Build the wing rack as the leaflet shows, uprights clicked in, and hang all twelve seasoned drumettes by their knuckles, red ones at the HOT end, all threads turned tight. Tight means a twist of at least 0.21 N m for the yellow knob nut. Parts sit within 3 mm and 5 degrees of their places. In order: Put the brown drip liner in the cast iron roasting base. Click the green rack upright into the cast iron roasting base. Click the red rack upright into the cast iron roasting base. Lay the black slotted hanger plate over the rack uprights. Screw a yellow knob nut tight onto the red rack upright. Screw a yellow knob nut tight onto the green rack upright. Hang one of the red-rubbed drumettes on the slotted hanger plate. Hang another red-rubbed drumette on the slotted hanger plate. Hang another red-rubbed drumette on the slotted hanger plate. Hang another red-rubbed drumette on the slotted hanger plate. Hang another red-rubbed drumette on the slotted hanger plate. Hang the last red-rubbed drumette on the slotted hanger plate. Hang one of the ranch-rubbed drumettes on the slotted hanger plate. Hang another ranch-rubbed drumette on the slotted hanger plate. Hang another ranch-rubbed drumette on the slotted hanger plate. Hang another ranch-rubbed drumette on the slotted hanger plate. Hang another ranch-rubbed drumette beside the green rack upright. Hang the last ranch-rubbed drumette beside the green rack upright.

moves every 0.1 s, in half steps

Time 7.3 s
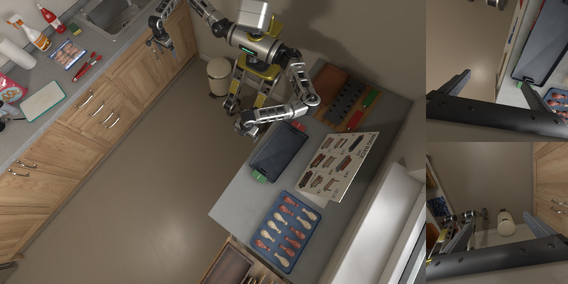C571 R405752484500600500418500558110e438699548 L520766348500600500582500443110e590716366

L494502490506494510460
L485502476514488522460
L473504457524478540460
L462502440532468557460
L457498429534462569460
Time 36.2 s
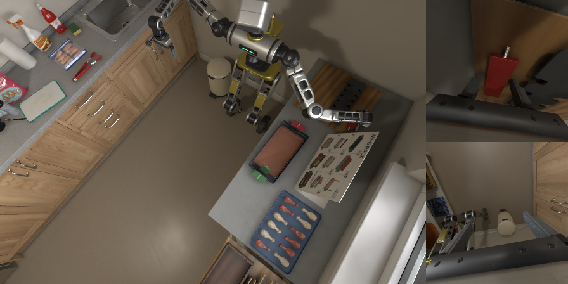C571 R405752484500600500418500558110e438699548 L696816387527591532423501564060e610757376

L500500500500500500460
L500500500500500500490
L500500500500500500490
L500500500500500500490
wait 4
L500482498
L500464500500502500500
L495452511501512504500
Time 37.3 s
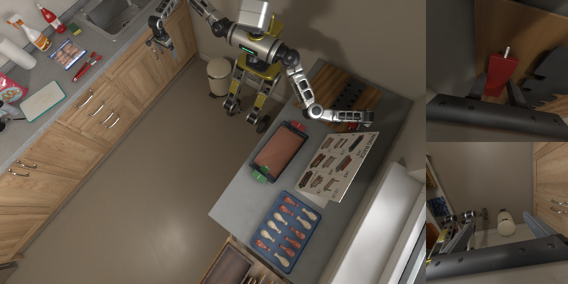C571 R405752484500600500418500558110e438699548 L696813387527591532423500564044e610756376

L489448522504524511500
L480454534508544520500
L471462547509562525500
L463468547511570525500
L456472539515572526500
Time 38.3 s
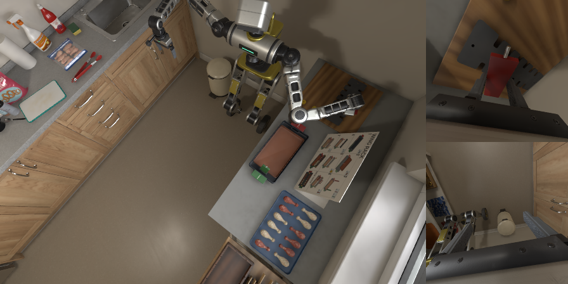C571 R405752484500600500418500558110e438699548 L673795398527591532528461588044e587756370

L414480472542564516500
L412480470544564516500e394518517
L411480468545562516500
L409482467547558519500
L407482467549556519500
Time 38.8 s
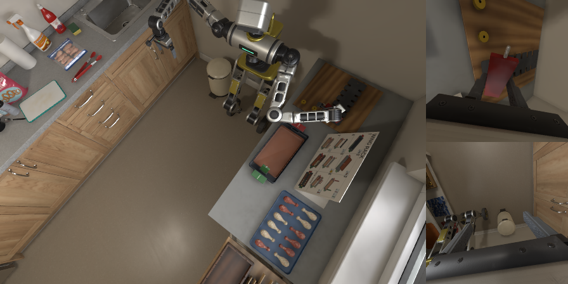C571 R405752484500600500418500558110e439699548 L648789389537580548574444536044e558761376

L406482464553554520500
L404484462554552523500
L404486462556550525500
L404486464556546525500
L402488463557542527500
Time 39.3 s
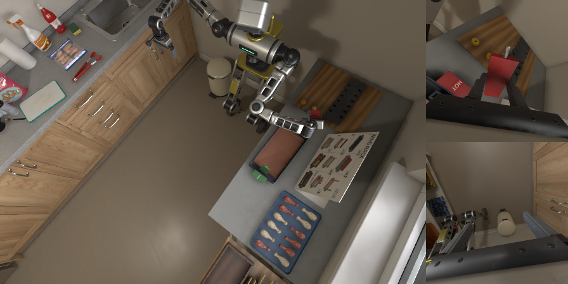C571 R405752484500600500418500558110e439699548 L622785379549561563587461469044e537761387

L404490464557540527500
L413492468552534524500
L430498476543524520500
L458512486528514512500
L485520495513504507500
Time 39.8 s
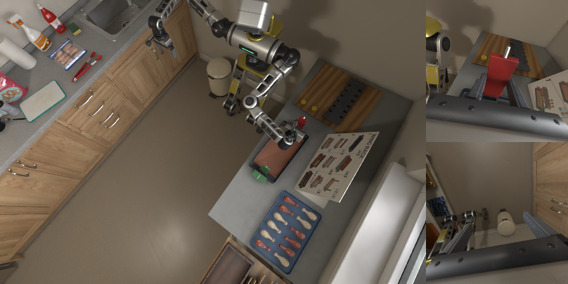C571 R405752484500600500418500558110e438699548 L602784372557543570578499437044e530758393

L496516499
hold
hold
hold
L502504500498502498500
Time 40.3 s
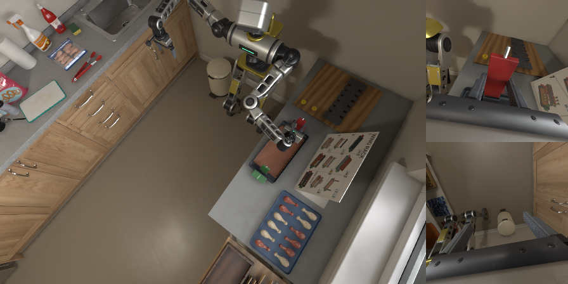C571 R405752484500600500418500558110e439699548 L601787372557542571578501437044e530758393

L504512501498504498500
L503518503
L502522502500502500500
L500522500
L498518500
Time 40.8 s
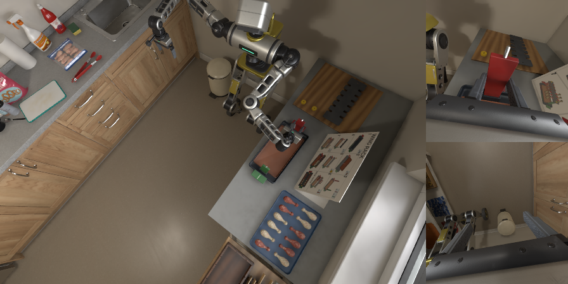C571 R405752484500600500418500558110e438699548 L602792372558542569576500436044e531761394

L500510500
hold
hold
L500510500e500498498
L500522500e502502498
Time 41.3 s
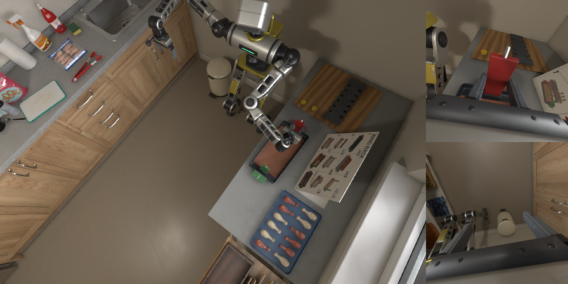C571 R405752484500600500418500558110e438699548 L602794372558542569577500436044e531761394

L500530500
L500532500
L500528500
L500526500
L500526502
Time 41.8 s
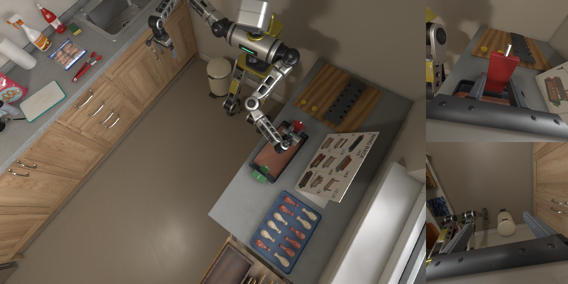C571 R405752484500600500418500558110e439699548 L602799372559541570577500436044e533764394

hold
hold
L498510502
L498504502
L498498502
L498494502
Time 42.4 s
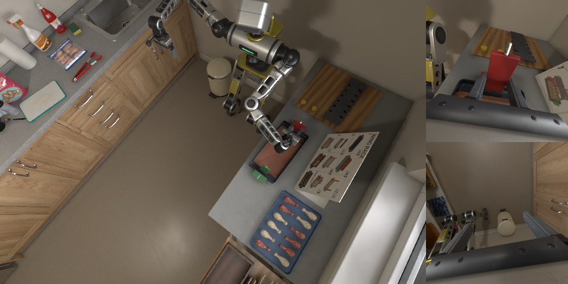C571 R405752484500600500418500558110e438699548 L602799372559542569576500435044e532764394

L498492502
hold
hold
L500492502500498500518
hold
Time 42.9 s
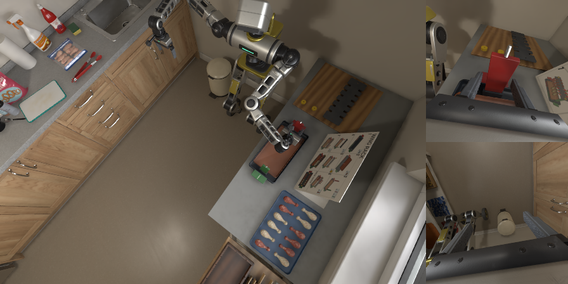C571 R405752484500600500418500558110e439699548 L602798372558543569577499436062e532763394

L498498500
hold
L494492492
L482478480
L479466467497498503500
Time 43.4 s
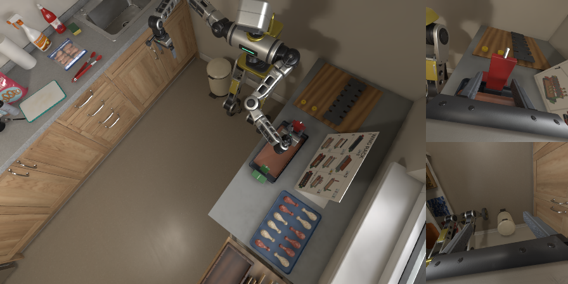C571 R405752484500600500418500558110e439699548 L599795369558543569577500436062e532762393

L485460460489494512500
L499452459474488523500
L516440456459480538500
L534432467448472548500e531396437
L549424482446468547500e542382440
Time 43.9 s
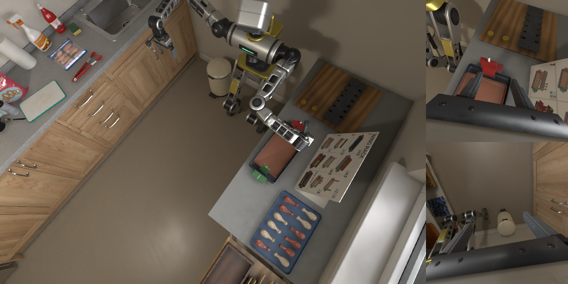C571 R405752484500600500418500558110e438699548 L603780359527578556587506450062e536743381

L562434508451464542476e555386447
L573456533460460534500e567412456
L580482553468458522500
L587504567477456511500
L588520575485454505500
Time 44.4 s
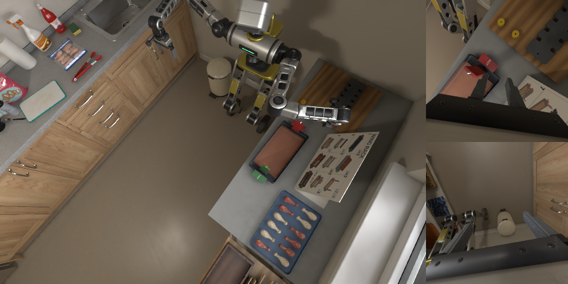C571 R405752484500600500418500558110e438699548 L624773371490595530597515484038e556723369

L587528577490454500500
L585532579490454498500
L582534580491454496500
L582536580491456494500
L582540580492456492500
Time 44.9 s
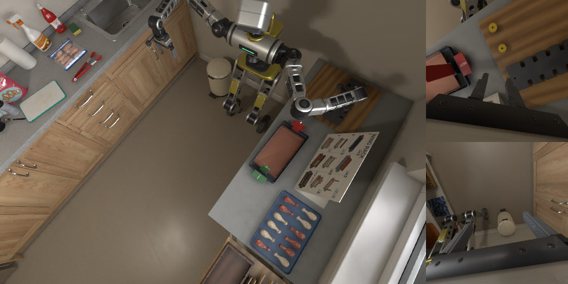C571 R405752484500600500418500558110e438699548 L647782393483597515596513525038e584724364

L582542580492456492500
L582544582492456490500
L580546582495456487500
L578546581495456485500
L576546581496458483500
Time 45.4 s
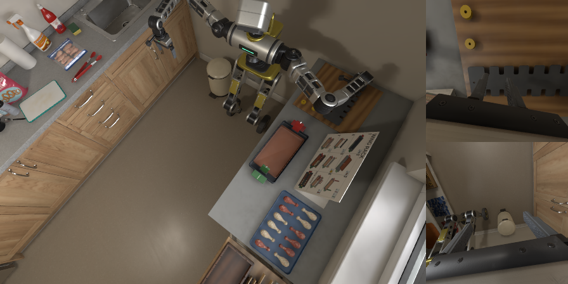C571 R405752484500600500418500558110e438699548 L669795416490599502578506562038e614727372

L575546578498460483500
L562538563500468484500
L542526542499478487500
L523512524500488492500
L508504508
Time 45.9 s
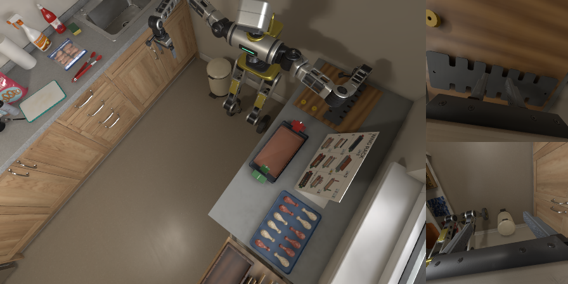C571 R405752484500600500418500558110e438699548 L681802429500600500563500578038e629729381

hold
L500500498500500500500
hold
L500500500
L498508500
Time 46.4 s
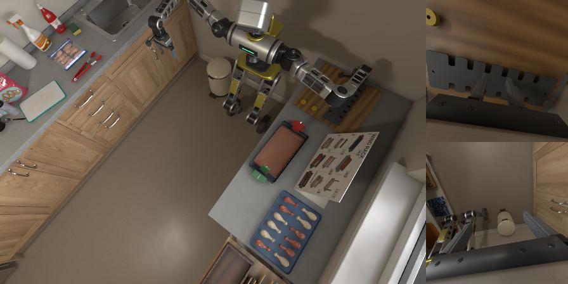C571 R405752484500600500418500558110e438699548 L681802429500600500563499578038e629729381

L498522500
L500540500
L500554500
L500554500
L500540500
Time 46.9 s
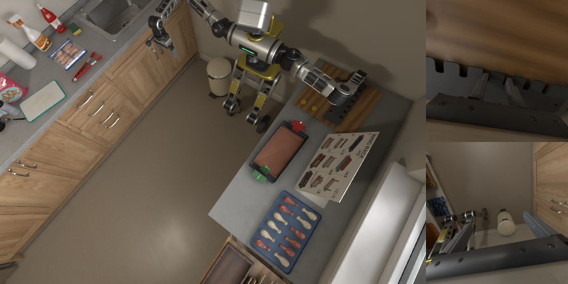C571 R405752484500600500418500558110e438699548 L681814429500600500563500578038e632729384

L500522500
L500508500
hold
hold
L500500500500500500462
hold
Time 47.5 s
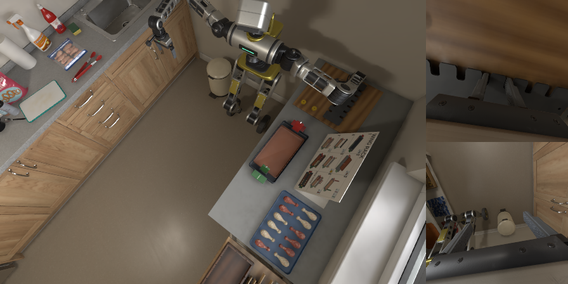C571 R405752484500600500418500558110e438699548 L681816429500600500563500578031e632729385

hold
hold
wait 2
L500482500
L498462498
L495446495
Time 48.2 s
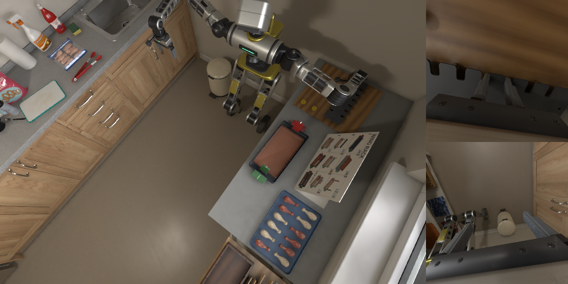C571 R405752484500600500418500558110e438699548 L680811428500600500563500578031e631729383

L485438486500502500500
L460438466500506502500
L435442444499508504500
L417448430497510503500
L412452425497508503500
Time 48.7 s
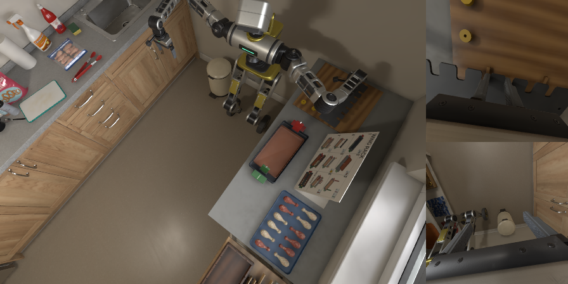C571 R405752484500600500418500558110e439699548 L665796415498600500568502573031e614727372

L411456420499506504500
L410460416499504504500
L411462414499500504500
L411462412
L414464411500496502500
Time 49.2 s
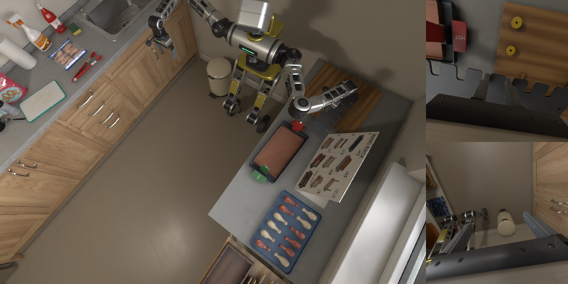C571 R405752484500600500418500558110e438699548 L641785392495600500569503573031e581722364

L414466411500494500500
L411466412500494500500
L411466412500496500500
L411468414500498500500
L408470416500498500500
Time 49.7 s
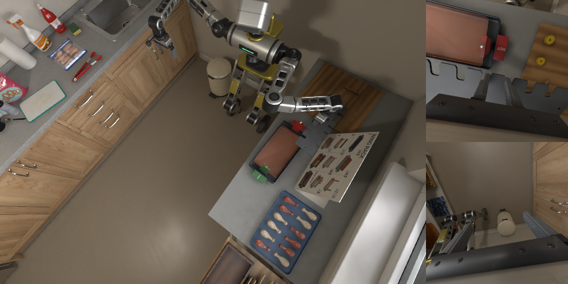C571 R405752484500600500418500558110e438699548 L617777368495600502565502576031e550719372

L406472417498498498500
L403474421
L401476422497498497500
L400476424497498495500
L403478429
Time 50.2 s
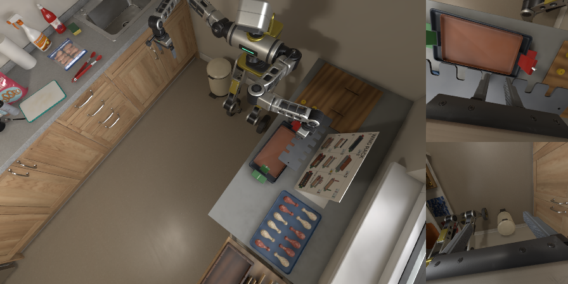C571 R405752484500600500418500558110e438699548 L590771347499600501563500577031e531720384

L410480435498502498500
L433486452498502498500
L458490470
L481494485
L495496495498500500500
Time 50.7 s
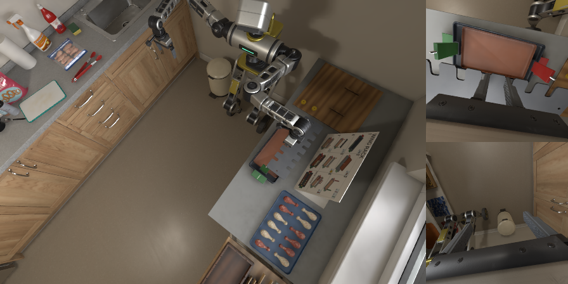C571 R405752484500600500418500558110e438699548 L577768337500600501564499577031e527721388

hold
hold
L492506508498500498500
L481518518e478508524
L470526526498500498500e472508533
L469528530498498498500e469528536
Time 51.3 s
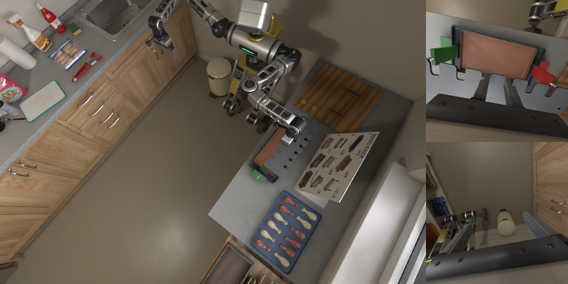C571 R405752484500600500418500558110e438700548 L573772341500600500564500577031e523722392

Re500500500 L483522523498494498500e483590519
L484516517498498500500e507646506
L478514514500504500500e512618509
L478514514
L488512509500502498500
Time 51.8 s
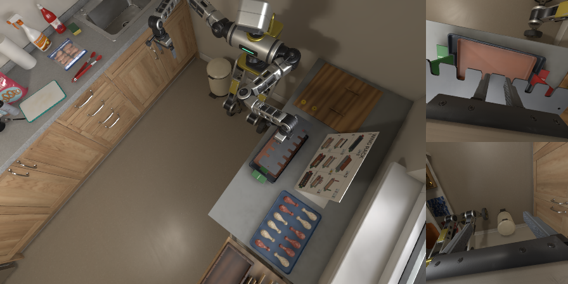C571 R405752484500600500418500558110e438699548 L568777345501600499563500577031e522746397

L497514503
L500516500
L500514500
L500508500
L500502500
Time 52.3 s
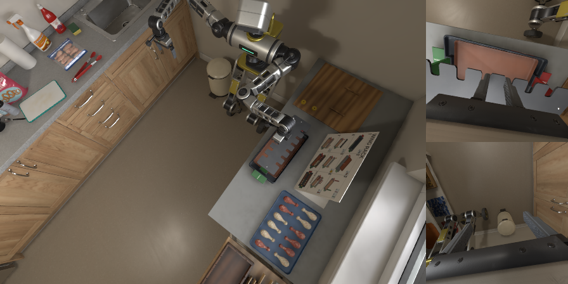C571 R405752484500600500418500558110e438699548 L567781346502600500564499577031e521748398

hold
hold
L502498500
L502504500
L500508500
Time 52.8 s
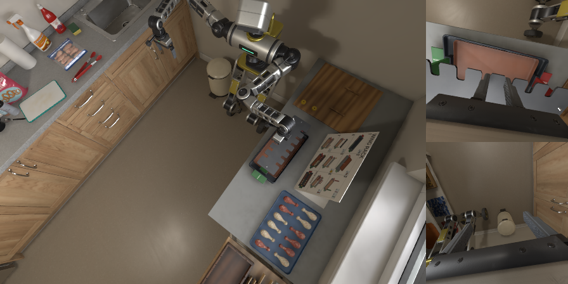C571 R405752484500600500418500558110e438699548 L567783346502600500564499577031e521748399

L500510500
L500510500e503516503
L500506500
hold
hold
L500504500500500500510
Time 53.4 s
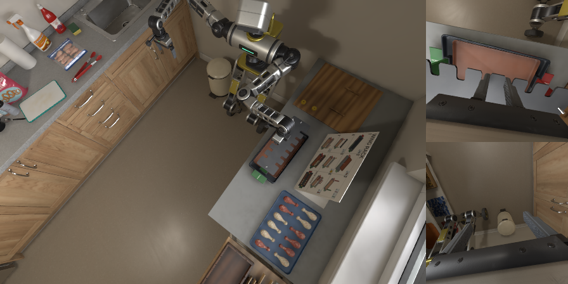C571 R405752484500600500418500558110e438700548 L567784346502600499564499577031e522751399

L500504500500500500507
hold
hold
L500484500
L500458500
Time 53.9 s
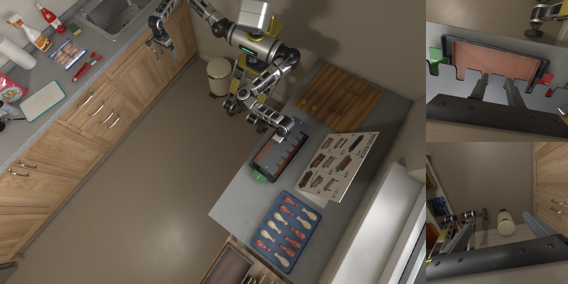C571 R405752484500600500418500558110e438700548 L567784346502600500564499577038e522751399

L500442500
L500438500
L500452500
L500476500
hold
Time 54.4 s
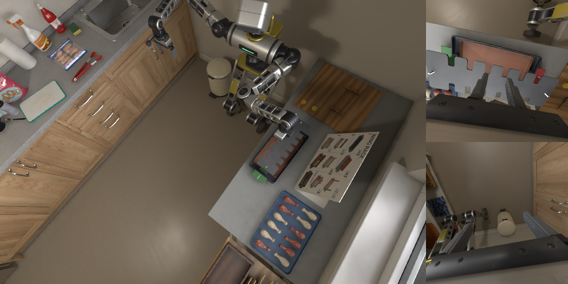C571 R405752484500600500418500558110e438700548 L567771346502600499564499577038e522744396

hold
B501500500
B509500498
B523500495
B538500491
B550499489
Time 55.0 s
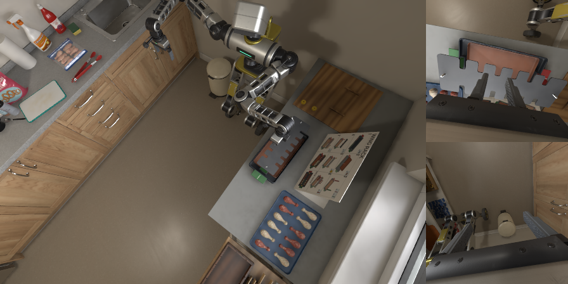C571 R400752479500600500419500559110e434700542 L560771338502600499565500576038e516744389

B556499487
B555499487
B549500489
B538500492
B523500494
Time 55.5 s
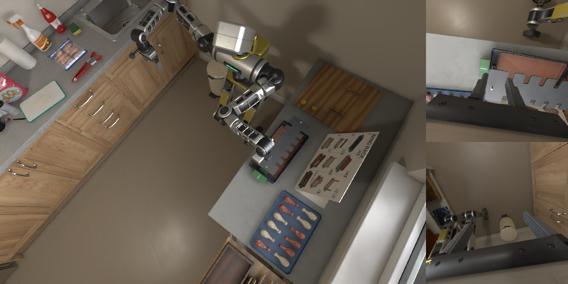C571 R383752462500600500422500562110e421700524 L537771315502600500568499573038e496744368

hold
hold
L503498503
hold
hold
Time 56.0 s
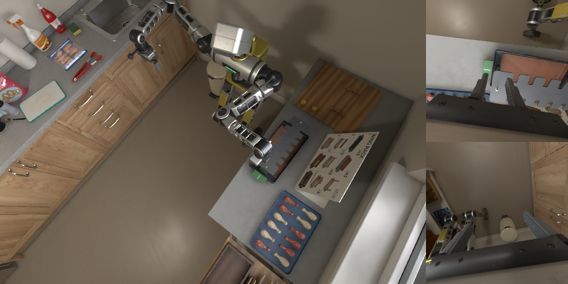C571 R382752462500600500422500563110e420700524 L536771314502600499568499573038e494744367

hold
hold
R500502500
R500508500e500508500 L500498500e500502498
R500516500e500516500 Le501506496
R500522500e500522500 Le501510494
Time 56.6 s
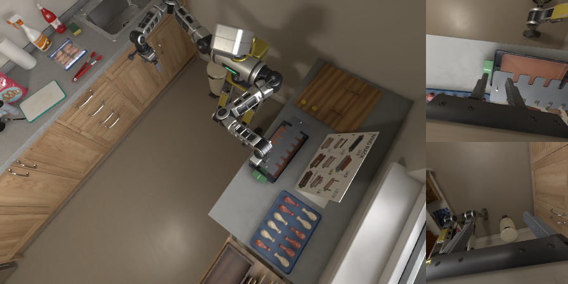C571 R382754462500600500422500563110e420701524 L536771314502600499568499573038e494745366

R500526500e500528500 Le501512494
R500530500e500532500 Le499510494
R500534500e500536500 Le497506493
R500538500e500538500 Le497502495
R500540500e500538500 Le497500497
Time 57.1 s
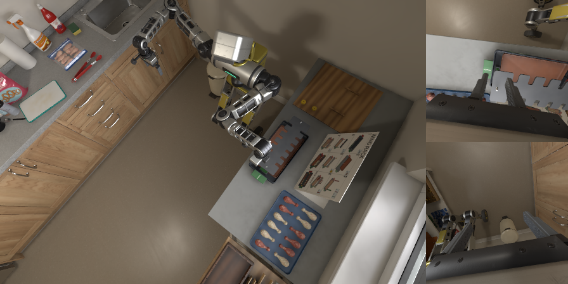C571 R382763462500600500422500563110e420710524 L536771314502600499568499573038e494747365

R500540500e500538500 Le498500498
R500540500e500540500 Le498502498
R500538500e500540500 Le500504498
R500536500e500538500 Le500504498
R500530500e500532500 Le502502500
